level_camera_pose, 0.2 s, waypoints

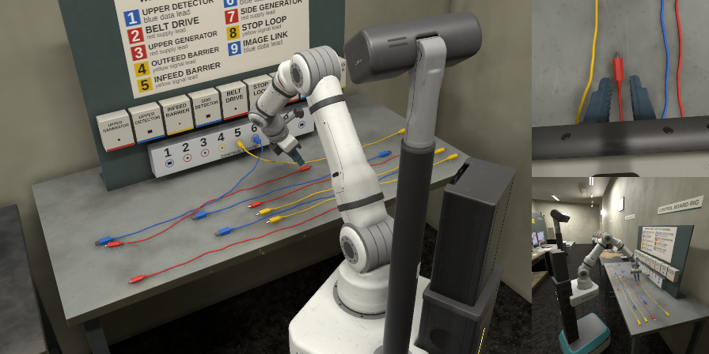R 52 885 1466, 44 87 23, 48 -1 -88, 21. Base. Camera 936, -3 54 84, 100 6 0
R513721616544587523548499412021 B500500500

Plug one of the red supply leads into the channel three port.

R516726618544587523548499412021
